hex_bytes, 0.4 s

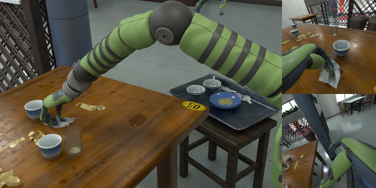R 262 379 1427, -59 66 -46, -55 8 83, 118, tips 15 -28 141, 23 110 144, 6 110 144. L -322 638 1046, -12 94 33, 94 0 34, 11, tips 15 -28 146, 23 -54 144, 6 -54 144. Camera 1407, -2 47 88, 100 5 0

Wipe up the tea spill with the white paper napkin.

8007FD7FC8008008000008008008008008008008008008008027FC7FC800800800E88800800800800800800800800800
